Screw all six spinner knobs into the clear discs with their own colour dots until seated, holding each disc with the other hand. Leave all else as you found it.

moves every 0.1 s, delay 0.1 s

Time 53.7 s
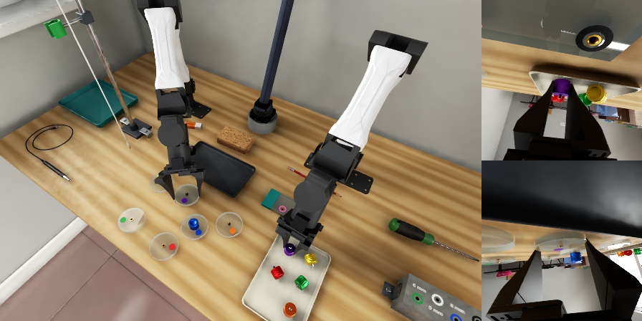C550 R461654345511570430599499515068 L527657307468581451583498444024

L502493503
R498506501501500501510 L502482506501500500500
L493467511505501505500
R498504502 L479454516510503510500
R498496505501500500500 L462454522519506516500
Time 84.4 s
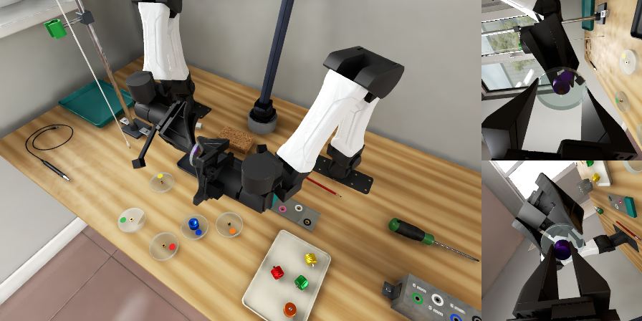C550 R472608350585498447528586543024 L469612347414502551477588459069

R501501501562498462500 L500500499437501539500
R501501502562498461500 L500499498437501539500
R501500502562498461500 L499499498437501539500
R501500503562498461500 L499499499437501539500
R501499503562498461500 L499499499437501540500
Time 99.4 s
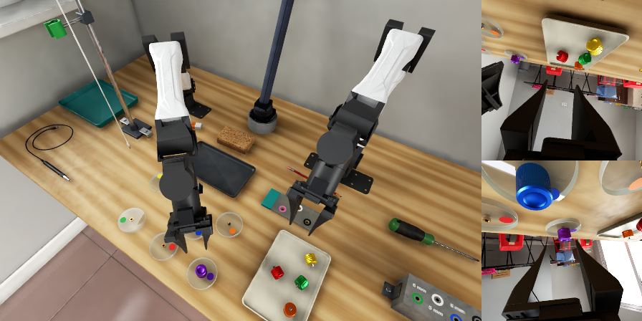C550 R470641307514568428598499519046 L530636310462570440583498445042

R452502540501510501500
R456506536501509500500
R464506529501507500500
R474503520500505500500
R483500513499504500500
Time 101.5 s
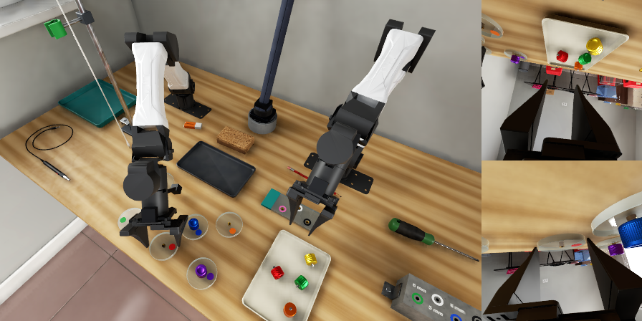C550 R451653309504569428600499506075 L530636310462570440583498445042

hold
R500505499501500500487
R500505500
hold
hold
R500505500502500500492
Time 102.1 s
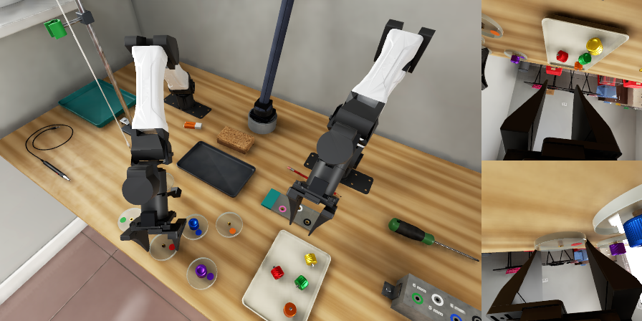C550 R451653308504569428600499505068 L530636310462570440583498445042

hold
R498505501501500500500
hold
hold
R500495507 L498502498505492500500
R500483513 L495504496510484499500
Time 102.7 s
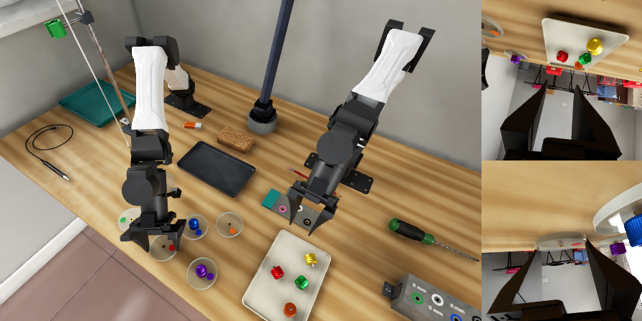C550 R451653308504569428600499505068 L530636310463571440585499447042

R501466522 L490507493513475498500
R501452529499499500500 L486509492514469497500
R506453538497498500500 L483510490511466495500
R513464547497496500500 L482511489508464494500
R520482558499494500500 L482511489503465493500
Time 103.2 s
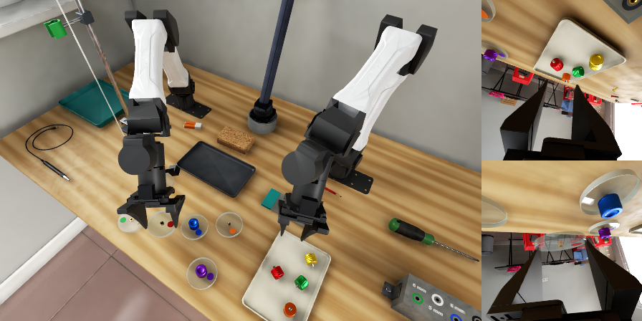C550 R453638321506569428600499507068 L524639307493583444599501488042

R524497563500493500500 L482511490499466493500
R522511558500494500500 L483509491494468493500
R518522546500495500500 L483508491490471493500
R511529528 L485507491488476494500
R506530512 L487506492488481495500
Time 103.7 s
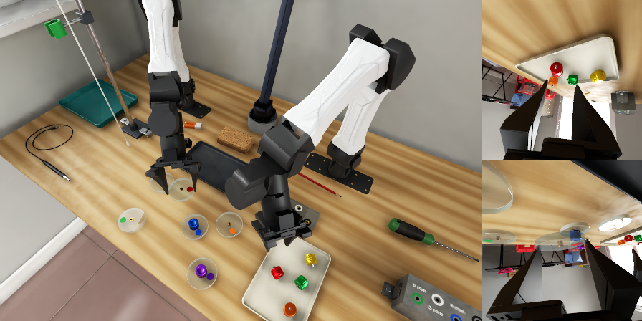C550 R461645344511571431599499515068 L518643302528577442594492534042

R502523503 L491504493490486496500
R500515499 L493503495492491497500
R501510499
L498500499497498499500
L499500499499499500500
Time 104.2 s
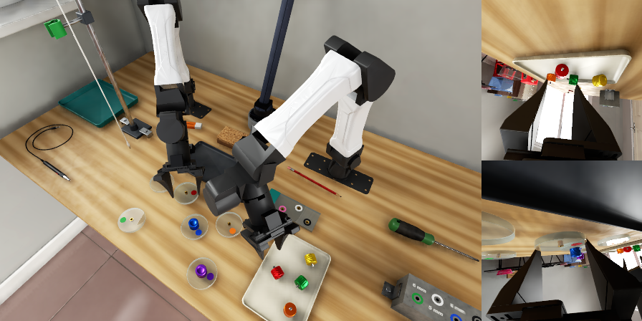C550 R461651345512570429599499516068 L515644301538569439588493547042

hold
hold
L499503498
L502507494
L505512490500500500500
L510517486
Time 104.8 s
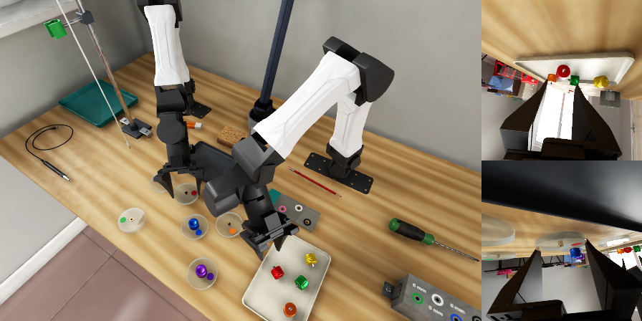C550 R461651345512570429599499515068 L516646299538569439588494548042

L512520485501500499500
L511520486502500499500
L509517489
L506514492
L504511495
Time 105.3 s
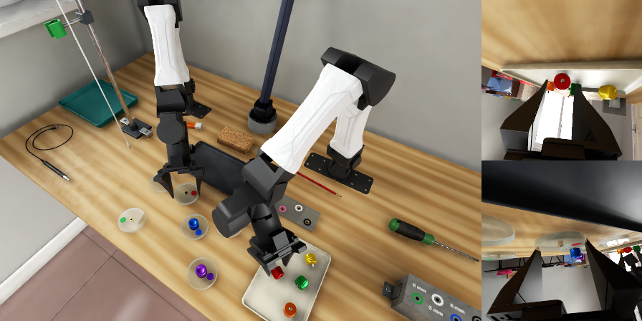C550 R461651345512570429599499516068 L520653293539570440587492548042

L502509497
hold
L501504500
hold
L502503501502500499475
hold
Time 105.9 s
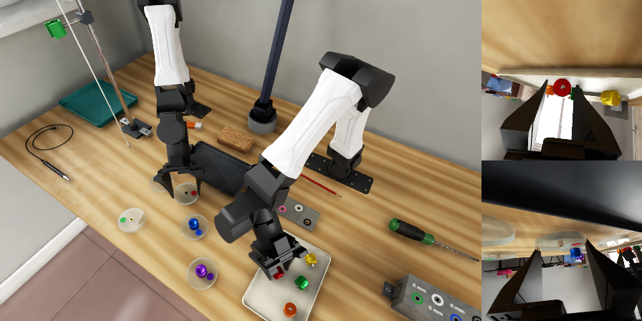C550 R461651345512570429599499516068 L520654293539570440588493548042

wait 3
L500502500501500500492
hold
hold
R500504500
R499506499
R500507499
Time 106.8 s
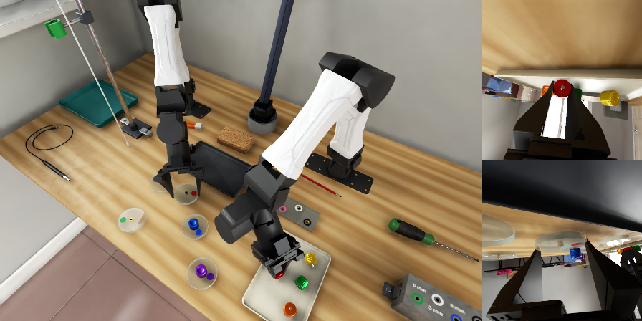C550 R461652345511570430599499515068 L520655293539570440587492548024

R500507498 L500500501
R500505498 L499492504
R500504498 L496481508501501500500
L485468517501510503500
R500504500501499500510 L472459526502521507500
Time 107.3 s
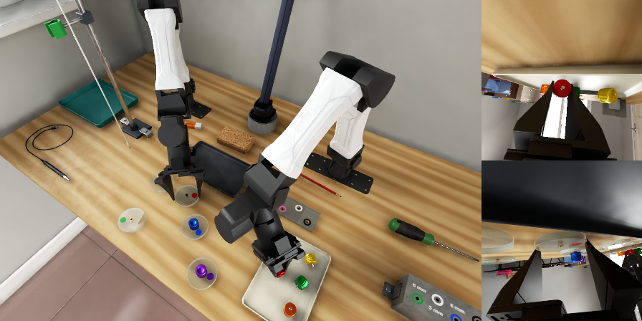C550 R461654344512569429599499515068 L520652294539570441588490547024

L462460532503532509500
R500502502 L459468535502540509500
R499496504501500501500 L459478536500545508500
R499486507501499500500 L460481536496546507500
R497469511502497499500 L461479534492546507500
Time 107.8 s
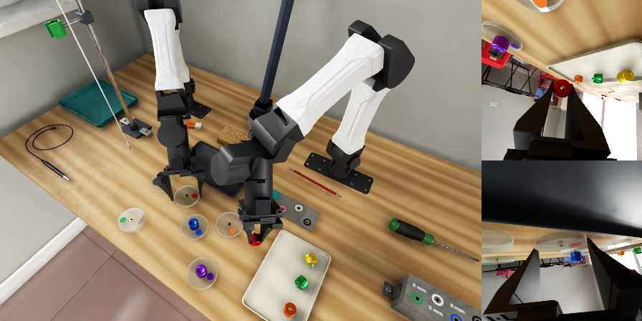C550 R461653344512570429599499516075 L505639306501575433600501503024

R498452512504494497500 L462477533488546508500
R497444509508489495500 L463476532484545508500
R497444507511485492467 L464477533480543509500
R496448507512483489500 L466478532477541509500
R496451507512483486500 L467479531475540510500
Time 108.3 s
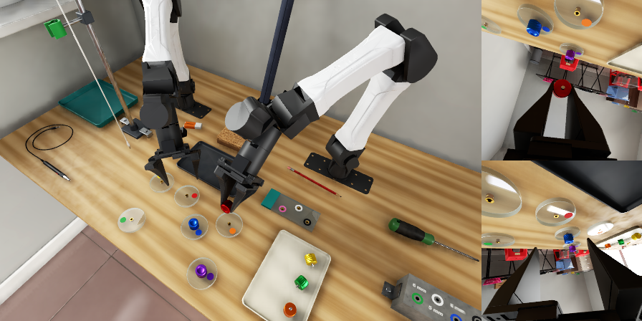C550 R460634349526576440595490529060 L487630322444558441575504434024

R497454506511483484500 L467480530472537511500
R498456507510484482500 L466480530469535512500
R498456507508486481500 L467481530467533514500
R498457506506489480500 L468480530465531515500
R498463504504492482500 L471482528467526515500
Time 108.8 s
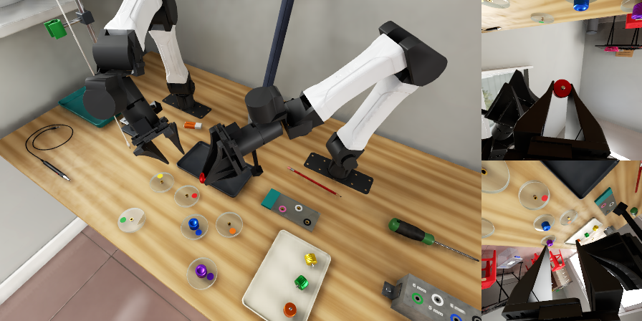C550 R459614351557573461580463547042 L472622335410524464531477408024

R499470503503494485500 L475484526470521515500
R500479501502496489500 L481488520477516512500
R500485500501498493500 L487491514483511509500
L493494508490506506500
L496496505
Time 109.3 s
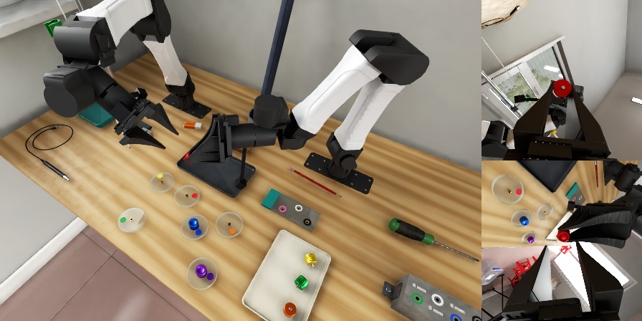C550 R459604352571562468568448551042 L464617344401499485514448416024

hold
hold
hold
R502503498499500499500
R506506496498501499500
R510511494498502498500
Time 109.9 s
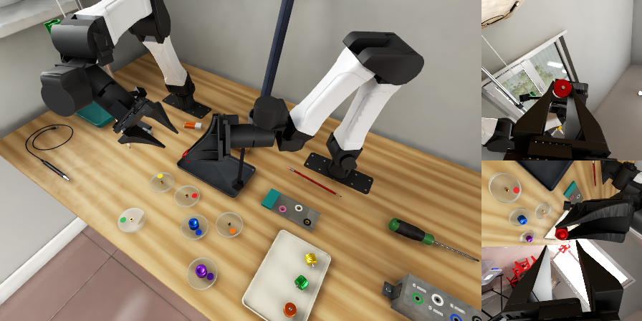C550 R459604352572561467568448551042 L463617344401497486513447416024

R515512493497502498500
R518512492497502499500
R518512493
R515511494
R512510496
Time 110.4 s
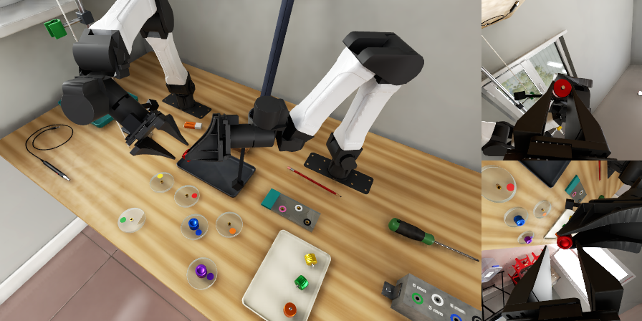C550 R465610349572559464569448551042 L463617344401497486513447416024

R508506498500500500500
R506504499
hold
hold
hold
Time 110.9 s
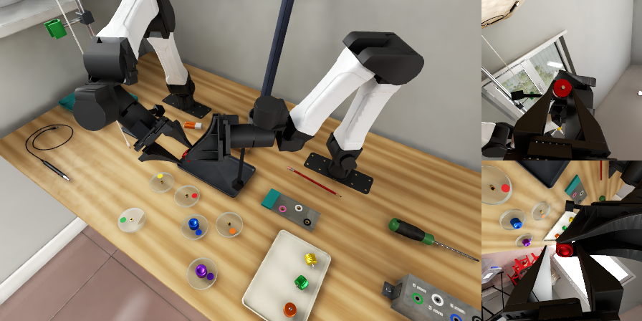C550 R468612348572559464568448551042 L463617344401497486513447416024

R500501500500500500475
hold
R502500501500500500500
hold
hold
R498502499500501501492
R498502499
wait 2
L499497502499501502524
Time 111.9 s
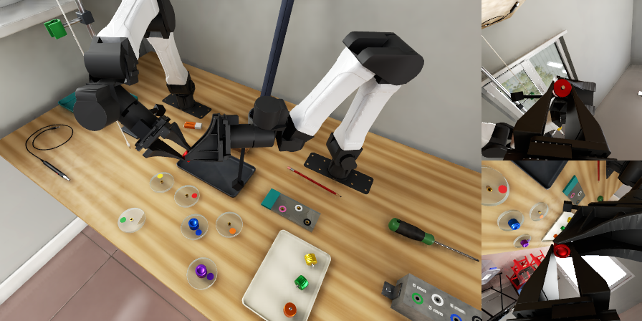C550 R468612348573558464568447551024 L463617344401497486513447416024

hold
hold
L500499502
R496500500 L502502500
R492496502 L506506498
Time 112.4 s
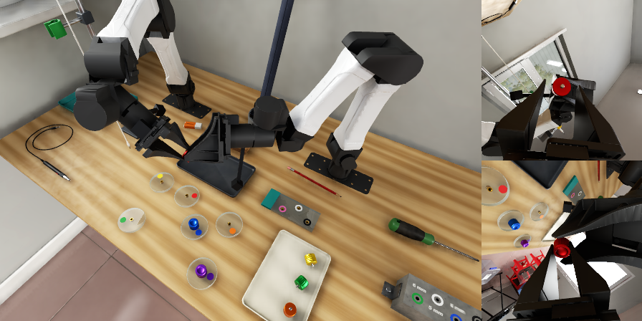C550 R468612348573558464568447551024 L463616344401496486514447417048

R488492504 L511510497
R484487505 L514513495
R486486504 L513515497499499496460
R492489503 L509517502499497489460
R497500501498496505500 L505519506497494480460
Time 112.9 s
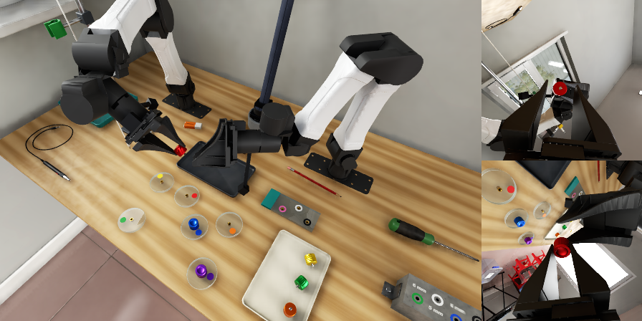C550 R463608350572560464569447550024 L468622343401501485512445417020

R498514498496490514500 L503524511495491471500
R496529495493481525500 L502526514490491465500
R497542493491470535500 L504527515486492462500
R498550493491460541500 L505527515481494461500
R497551493492455542500 L505529516478495460500
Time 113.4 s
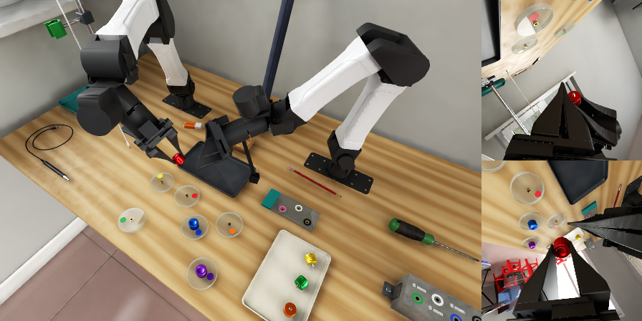C550 R462619348558578475566474571024 L469633348413540472494434425000

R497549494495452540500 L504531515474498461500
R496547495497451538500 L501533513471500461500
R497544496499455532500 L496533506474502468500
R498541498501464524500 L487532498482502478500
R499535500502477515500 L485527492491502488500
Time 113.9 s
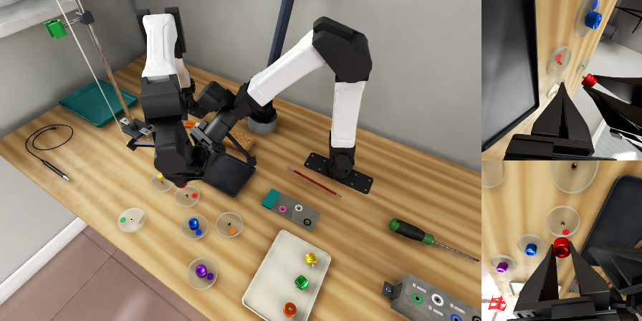C550 R460641346514599496504504600024 L468647352444565448454424455000

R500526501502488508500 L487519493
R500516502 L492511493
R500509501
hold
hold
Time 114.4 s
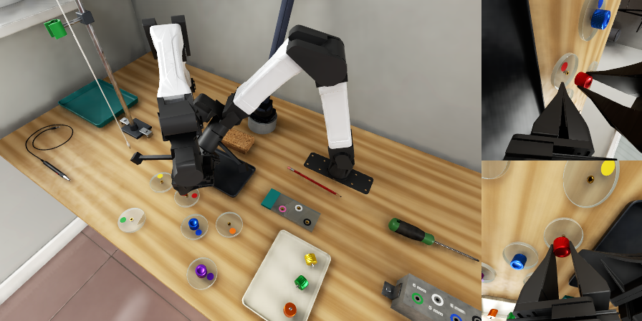C550 R460647346508600498494502600024 L465652350447566446449425458000

hold
R501503501501497496500 L497504498
R502503501501495492500 L497507496
R504503501501493488500 L498510495500500499500
R502501501500493487500 L500512496
R501499500499495489500 L502512498
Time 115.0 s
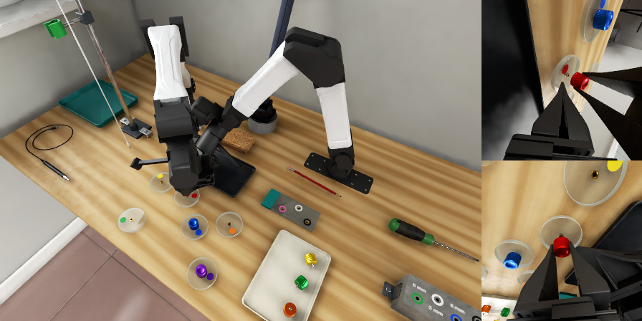C550 R461649347517598501489501599024 L464654349447566446449425458000

R501498499499496492500 L502510499
L503509499501500498500
L505513500502501497500
L507518502503502495500
L509523505505502493500
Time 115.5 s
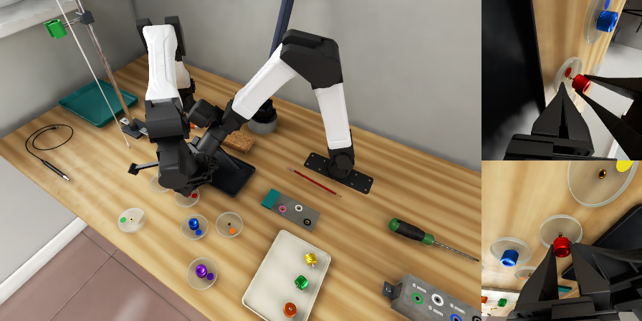C550 R462650347526597502484502599024 L464656349446566447450425458000

L513530507507502491500
L516536509508503490500
L516537510508503489500
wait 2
R498497499
R497497499498501499500
hold
R499498500
R500500500
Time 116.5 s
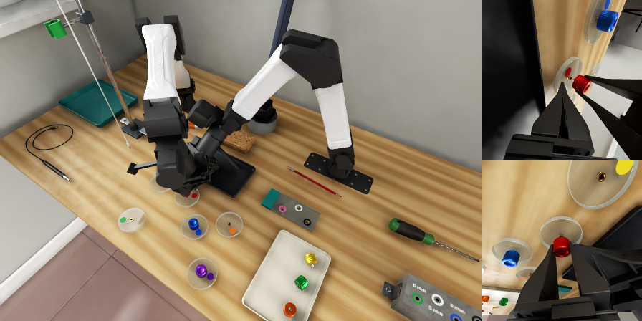C550 R461650347526597501485503599024 L464656349446566447450425458000

R500502500
R500501500
R500501500500500500500
R499501501
R498502501501501500500
R499504502502500500500
R499505503
